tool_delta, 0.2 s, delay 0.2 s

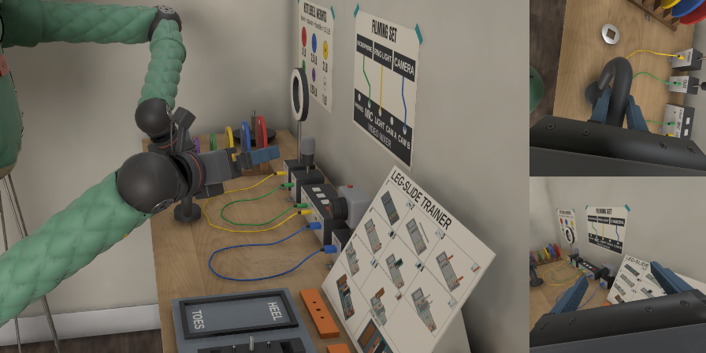R -36 365 1112, 64 7 76, 74 -31 -59, 110. L -208 615 1741, 29 85 44, 93 -37 10, 28. Base. Camera 738, 0 34 94, 100 1 0

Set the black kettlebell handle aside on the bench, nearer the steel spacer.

R500500500500500500500 L497498503500500500473 B500500500
